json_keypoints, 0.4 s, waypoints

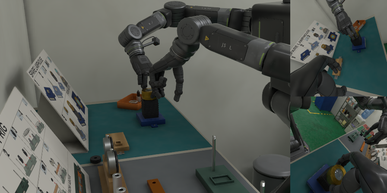R 482 -114 112, 0 0 -100, -30 95 0, 53, tips 15 12 124, 24 80 126, 6 81 126, -10 43 56, -22 42 51. L 483 146 174, 0 0 -100, -58 82 0, 43, tips 15 -17 124, 23 -76 125, 6 -76 125, -10 -40 66, -22 -40 60. Base. Camera 746 1104 471, -19 -94 -29, -98 21 -4
{"right": {"points": [482.1, -114.3, 232.3, 493.4, -148.8, 112.2, 471.2, -79.1, 112.4], "thumb": [15.0, 11.9, 124.5], "index": [24.1, 79.7, 125.9], "middle": [6.2, 80.6, 125.5], "ring": [-10.0, 43.0, 55.7], "little": [-21.8, 41.5, 50.5]}, "left": {"points": [483.1, 145.7, 294.2, 464.8, 171.7, 174.2, 501.3, 119.8, 174.2], "thumb": [14.7, -17.4, 124.1], "index": [23.3, -75.9, 125.3], "middle": [6.3, -75.8, 124.7], "ring": [-9.7, -40.3, 66.0], "little": [-21.8, -39.5, 59.5]}, "base": [0.0, 0.0, 0.000]}

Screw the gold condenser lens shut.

{"right": {"points": [482.2, -113.8, 231.3, 515.1, -140.3, 111.5, 450.5, -87.6, 111.2], "thumb": [15.0, 7.2, 124.5], "index": [24.1, 86.0, 125.9], "middle": [6.2, 85.6, 125.5], "ring": [-10.0, 41.3, 61.6], "little": [-21.3, 39.9, 55.3]}, "left": {"points": [483.1, 145.5, 294.3, 464.9, 171.2, 174.2, 501.2, 119.6, 174.3], "thumb": [14.8, -17.3, 124.2], "index": [23.3, -76.0, 125.2], "middle": [6.3, -75.2, 124.7], "ring": [-9.7, -40.3, 66.2], "little": [-21.6, -39.5, 59.6]}, "base": [0.0, -0.1, 0.000]}
